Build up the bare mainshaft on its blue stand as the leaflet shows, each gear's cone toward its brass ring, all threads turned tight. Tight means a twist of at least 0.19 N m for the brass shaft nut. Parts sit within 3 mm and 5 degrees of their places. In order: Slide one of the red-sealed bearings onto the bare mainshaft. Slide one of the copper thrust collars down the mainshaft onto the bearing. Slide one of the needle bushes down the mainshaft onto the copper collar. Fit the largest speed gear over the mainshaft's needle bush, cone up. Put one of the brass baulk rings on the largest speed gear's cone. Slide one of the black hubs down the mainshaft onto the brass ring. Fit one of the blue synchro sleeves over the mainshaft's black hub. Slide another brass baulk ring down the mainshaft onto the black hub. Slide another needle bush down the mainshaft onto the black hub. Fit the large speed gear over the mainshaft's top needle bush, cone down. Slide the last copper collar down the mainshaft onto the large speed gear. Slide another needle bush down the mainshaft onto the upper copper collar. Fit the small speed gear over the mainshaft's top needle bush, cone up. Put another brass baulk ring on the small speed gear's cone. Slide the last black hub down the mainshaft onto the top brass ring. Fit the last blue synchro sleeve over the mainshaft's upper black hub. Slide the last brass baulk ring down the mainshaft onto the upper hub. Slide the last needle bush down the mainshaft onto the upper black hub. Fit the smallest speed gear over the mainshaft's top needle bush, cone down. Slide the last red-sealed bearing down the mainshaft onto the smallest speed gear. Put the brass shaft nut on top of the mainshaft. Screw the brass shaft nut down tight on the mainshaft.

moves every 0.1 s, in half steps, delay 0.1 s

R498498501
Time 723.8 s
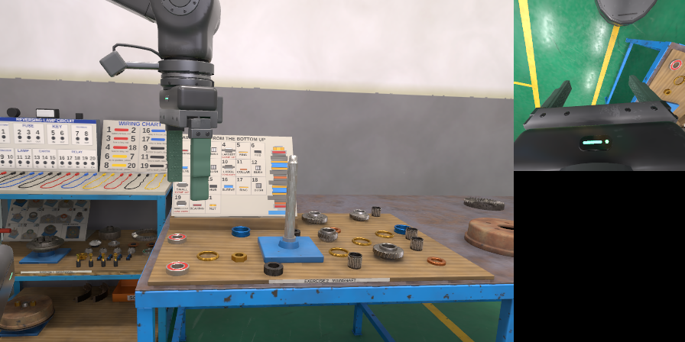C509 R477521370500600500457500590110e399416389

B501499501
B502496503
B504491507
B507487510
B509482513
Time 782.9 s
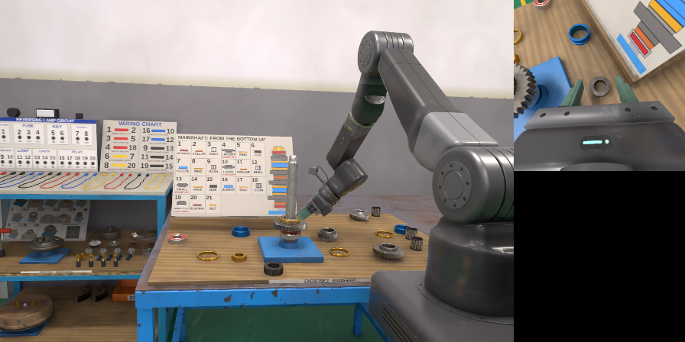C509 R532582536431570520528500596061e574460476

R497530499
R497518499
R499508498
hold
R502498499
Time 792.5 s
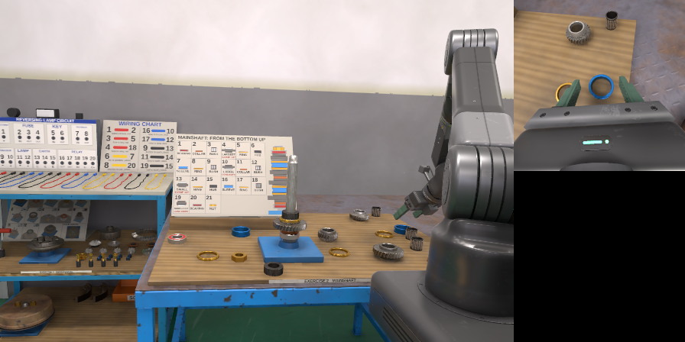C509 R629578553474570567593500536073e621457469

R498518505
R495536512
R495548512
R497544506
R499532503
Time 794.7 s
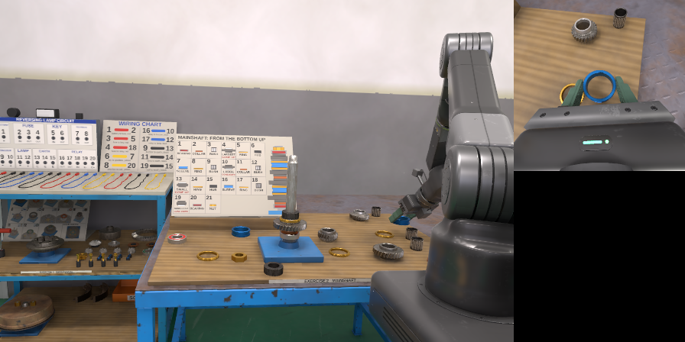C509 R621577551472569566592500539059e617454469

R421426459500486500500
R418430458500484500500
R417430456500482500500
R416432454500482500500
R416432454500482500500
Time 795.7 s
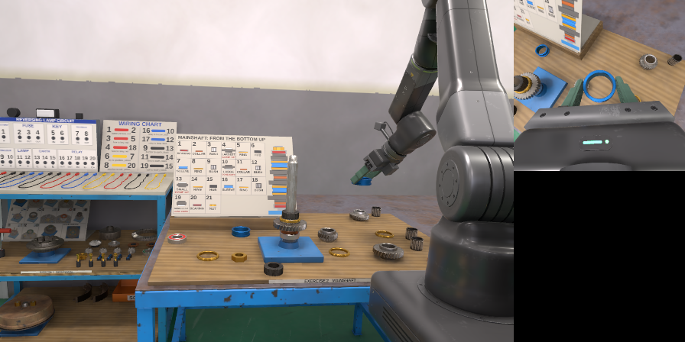C509 R577542529453570554576500565059e593426440

R416436454500480500500
R415438453500482500500
R413438454500482500500
R412442452500482500500
R412446452500482500500
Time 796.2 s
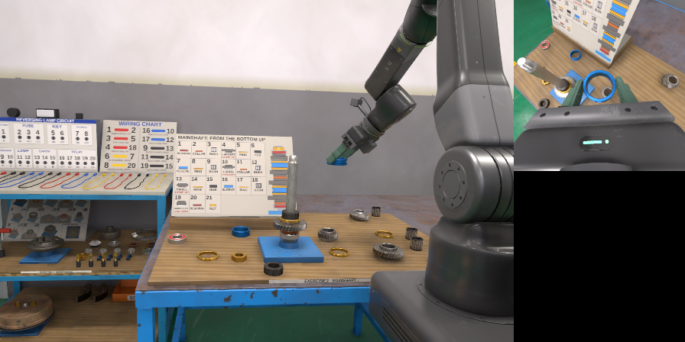C509 R554526517445570546564499577059e585418423

R410452451501484502500
R409460449501484502500
R412474450498486501500
R421488454498490501500
R435502465500494500500
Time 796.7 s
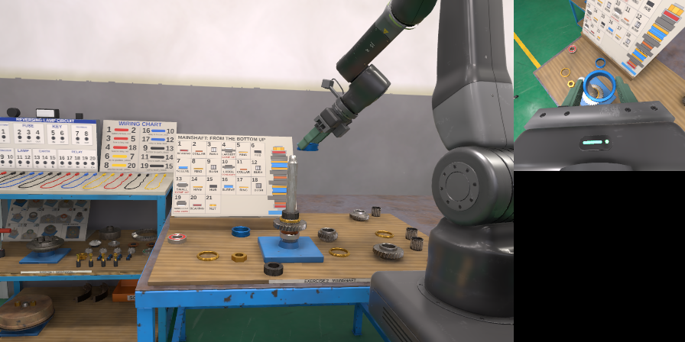C509 R531517504440570538553500585059e580415412

R454510475
R476508486
hold
hold
hold
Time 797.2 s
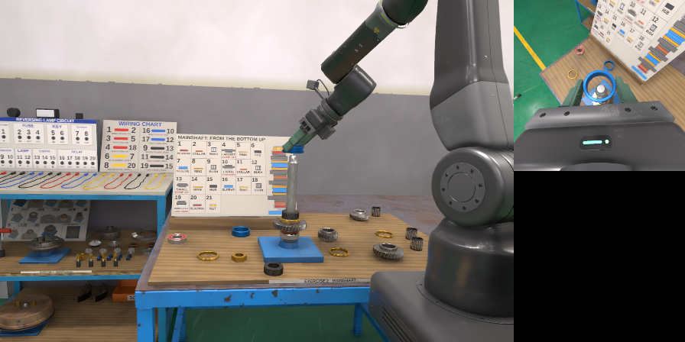C509 R524519501439570538552500585059e578415411

hold
hold
hold
R504500500
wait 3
R501516497
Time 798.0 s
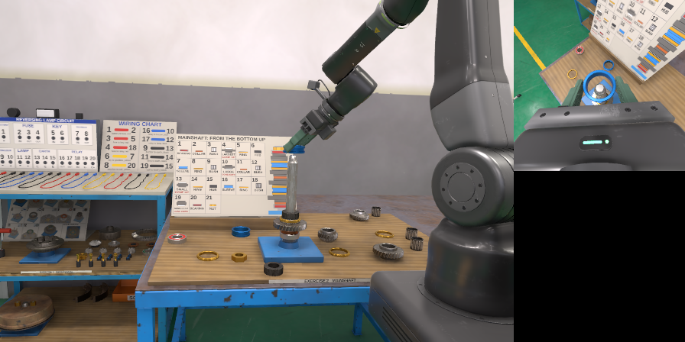C509 R525519501439570538552500585059e578415411

R499538498501500502500
R499562498
R502580499
R502594499
R502602499
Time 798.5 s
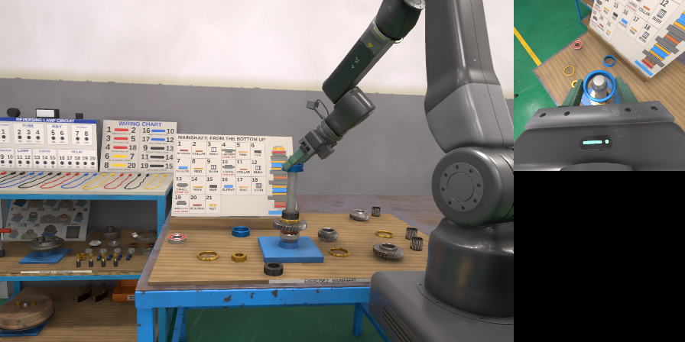C509 R525534501439569538552500585059e575418421

R501598497
R503586496
R503566496
R503550496
R502532499
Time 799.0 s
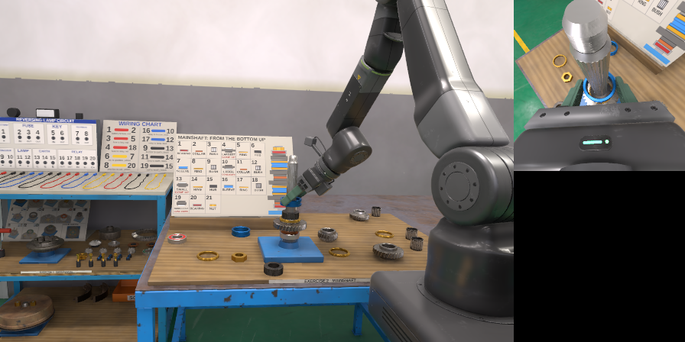C509 R525558501439569538552500585059e571430444

R502520499
R501520497
R501524497
R501520497
R501510497
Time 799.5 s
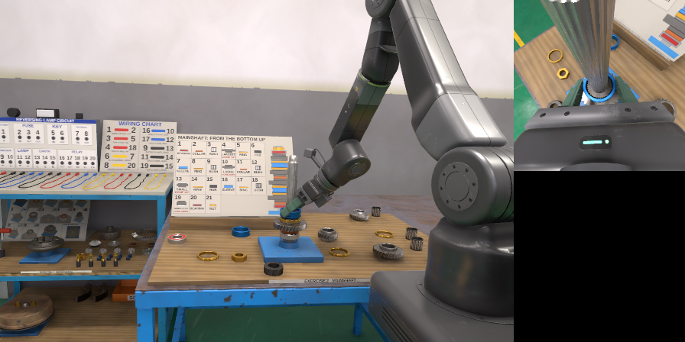C509 R525564501439569538552500585059e570433449

R501504497
hold
hold
R502500499500500500514
hold
hold
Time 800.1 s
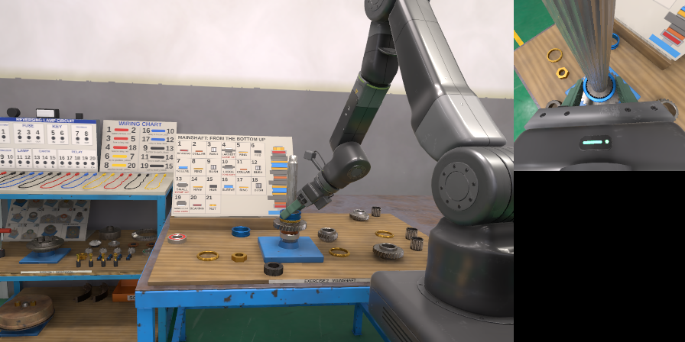C509 R525565501439569538552500585059e570434451

hold
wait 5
R500498496
hold
hold
hold
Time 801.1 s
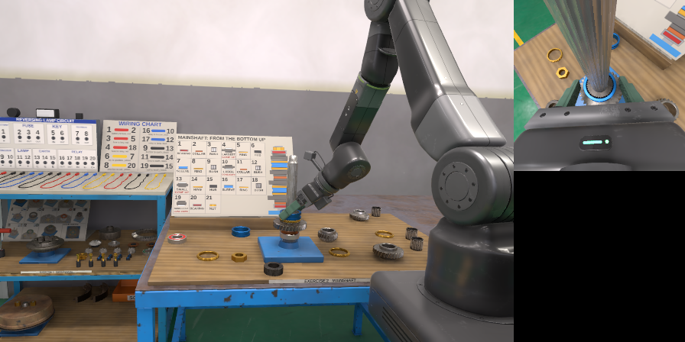C509 R525565501439569538552500585073e570434451

R526488488500502500500
R554480478500506500500
R585486477500512500500
R604500487500518500500
R615512499500520500500
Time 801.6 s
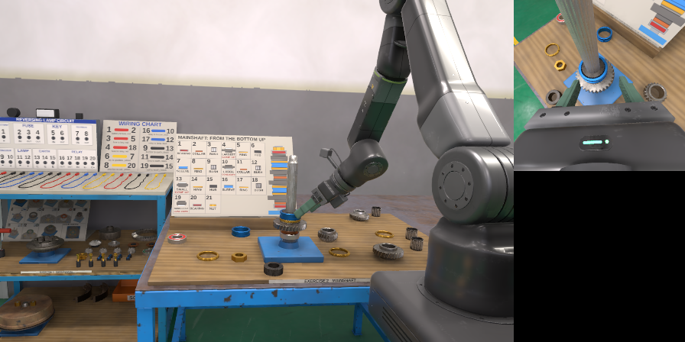C509 R538563497441569542558500582073e577431448

R614522504500522500500
R596540505500520500500
R573556501499516498500
R547560499499512498500
R524550498500508500500
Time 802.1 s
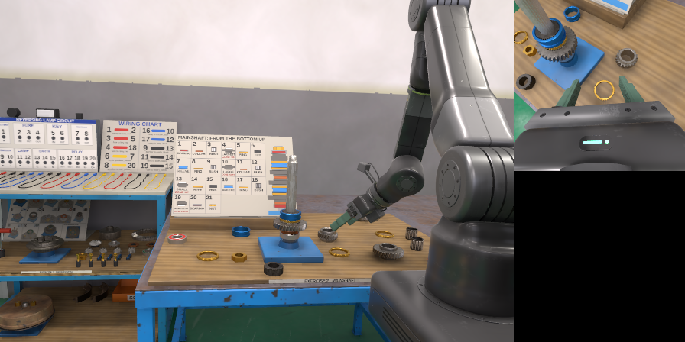C509 R563573498449570551571500571073e594436456

R510530497
hold
hold
hold
hold
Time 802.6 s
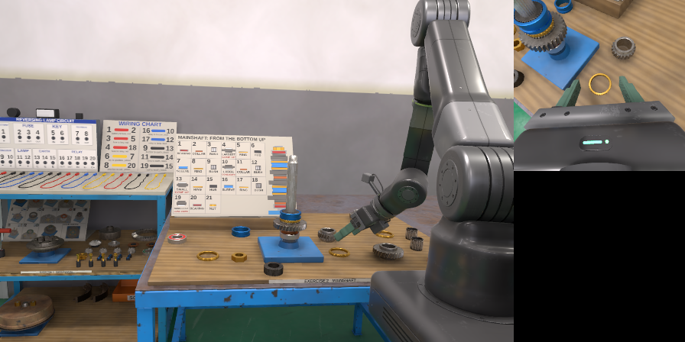C509 R565578498450570552572500569073e599443463

hold
R497500499
hold
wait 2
R490518507
R483538514
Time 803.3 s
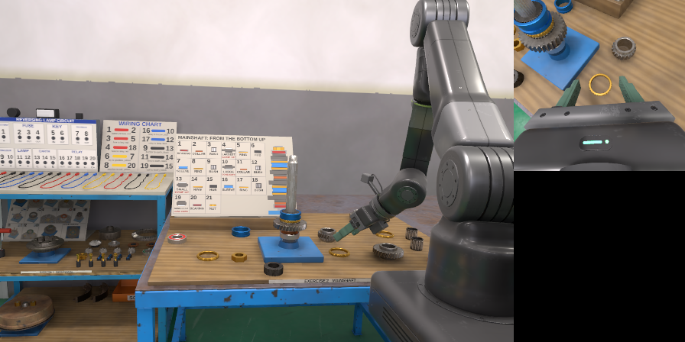C509 R564579498450570552572500569073e598443463

R483548514
R490544510
R495532503
R497520499
R499508498
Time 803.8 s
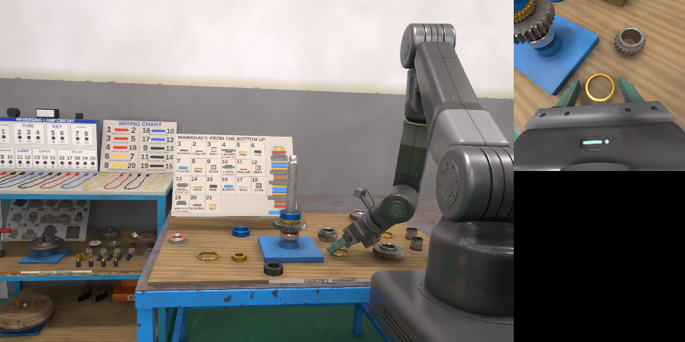C509 R561590501450570552572500569073e598455473

R500502500
hold
R499500498500500500473
hold
hold
hold
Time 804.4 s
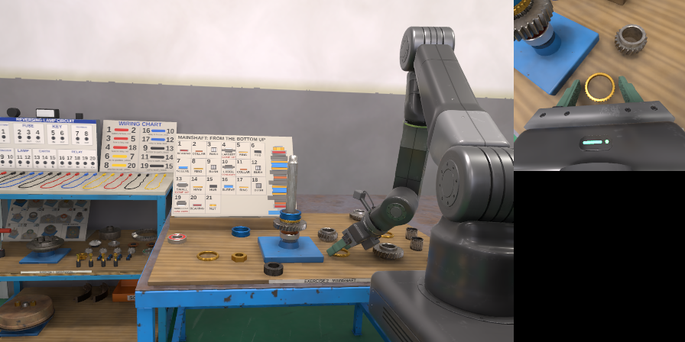C509 R561590501450570552572500569057e598455474

hold
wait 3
R500470500
R499438498
R498410496502496499500
R496398497502492499500
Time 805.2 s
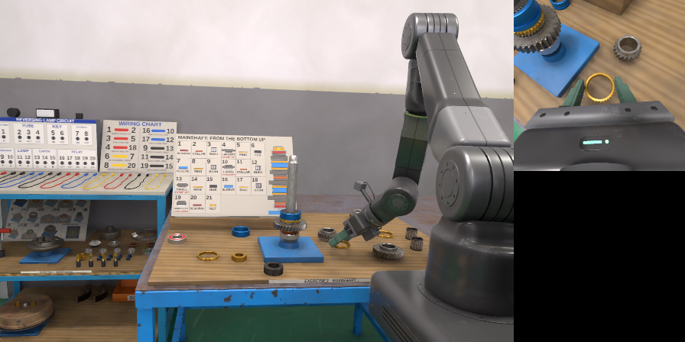C509 R561579501450569552572500570057e595444465

R493390499500492500500
R490388499500492500500
R484388500500490500500
R478388498500488500500
R472390499499488498500
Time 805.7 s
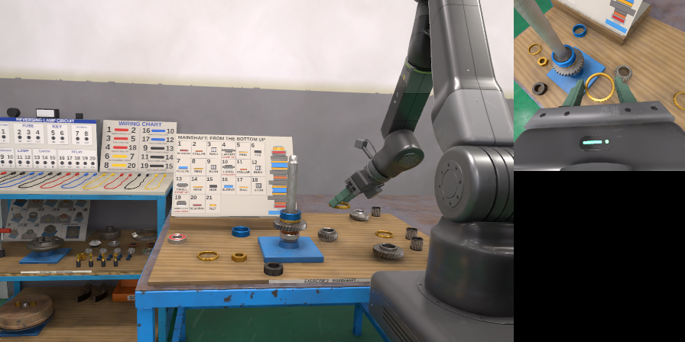C509 R558553501446569547566500575057e589426441

R465392498500490500500
R456396499500490500500
R447400499500490500500
R436410499500490500500
R424424498501490502500
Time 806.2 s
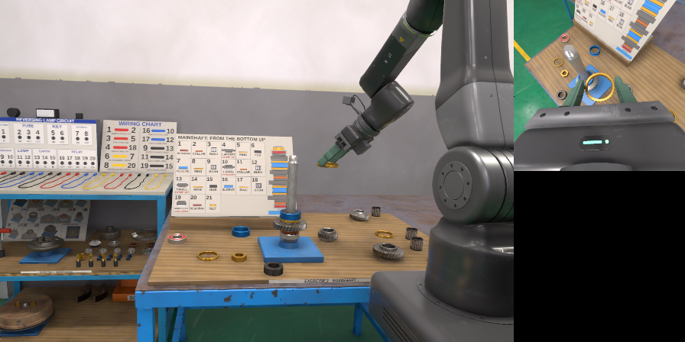C509 R547525501442570542558500581057e584415415

R415450498501492502500
R415476498500492500500
R431502499
R452516499
R474512498
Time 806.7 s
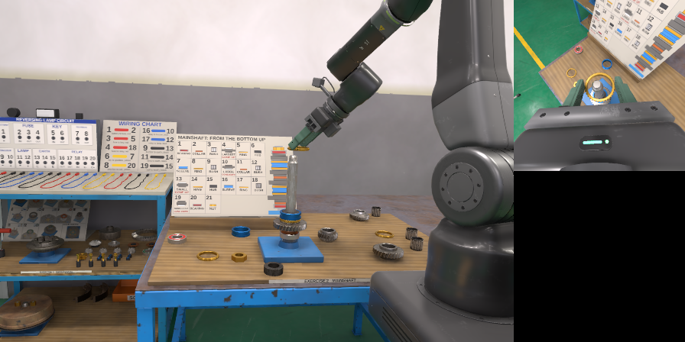C509 R526519501440570538553500585057e579415411

hold
hold
hold
hold
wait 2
R504498500
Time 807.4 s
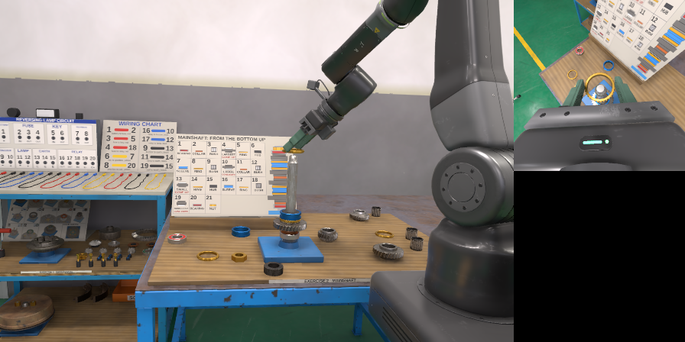C509 R524519501439570538553500585057e578415411

hold
hold
R499500498
hold
R501510497
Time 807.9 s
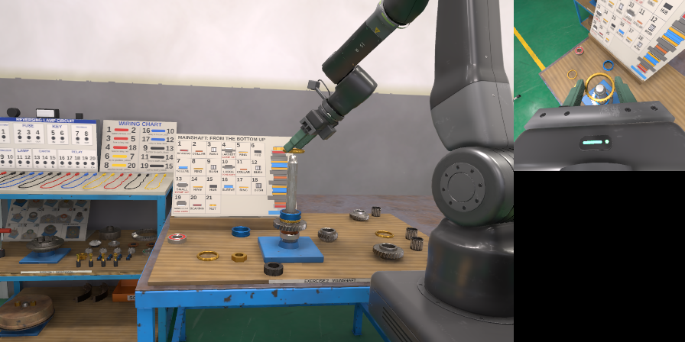C509 R525519501439570538553500585057e578415411

R501526497
R502550499501498502500
R500574500
R502592499
R501604497
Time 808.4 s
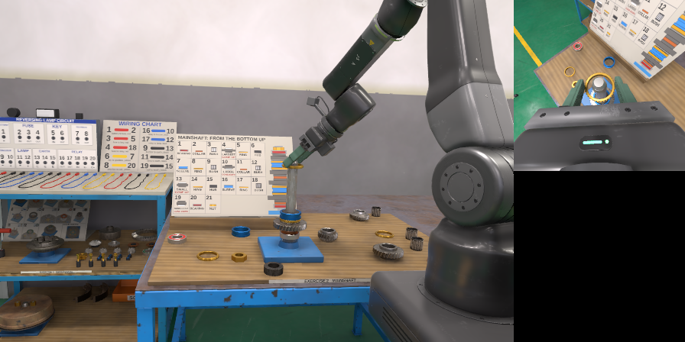C509 R525535501439569538552500585057e575419423

R502602499
R502594499
R504576498
R503556496500500500500
R501536497
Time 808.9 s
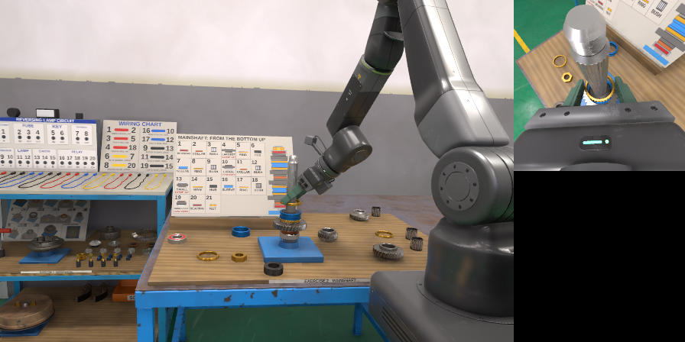C509 R525558501439569538552500585057e571429444

R501522497
R501510497
hold
hold
R501500497500500500515
hold
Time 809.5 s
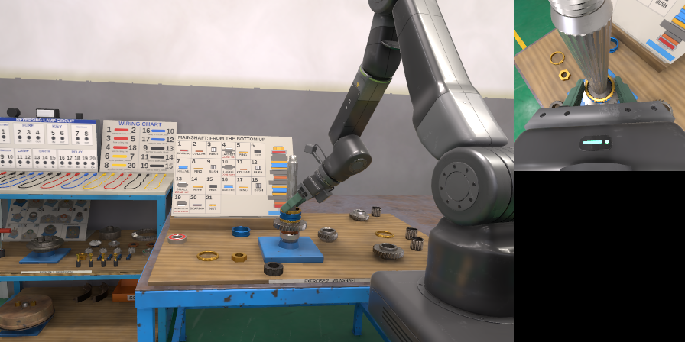C509 R525561501438569538552500585057e571431447

hold
hold
hold
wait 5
R524490489
R552484483500500500477
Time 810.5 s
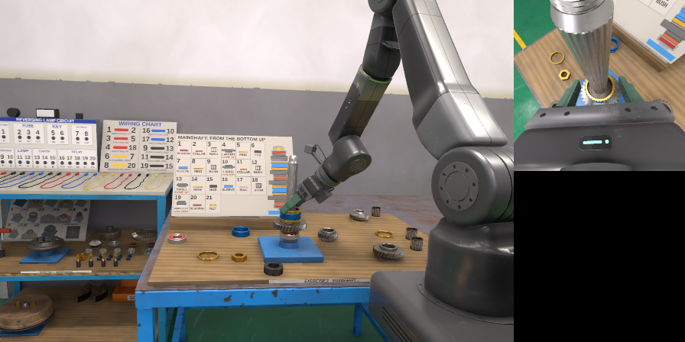C509 R526560500439569538552500585072e572431446

R583486485
R599498494
R607508504
R608516510
R607520517
